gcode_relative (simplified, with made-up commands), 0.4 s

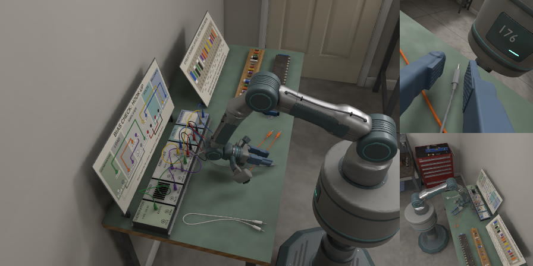R 382 -41 41, -86 -32 -40, -40 90 14, 32. Base. Camera 252 995 1328, 26 -63 -73, -94 -33 -5

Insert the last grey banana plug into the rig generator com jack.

G91 G1 X-4.4 Y-1.0 Z-12.8 A0.0 B0.1 C0.5 S17.9
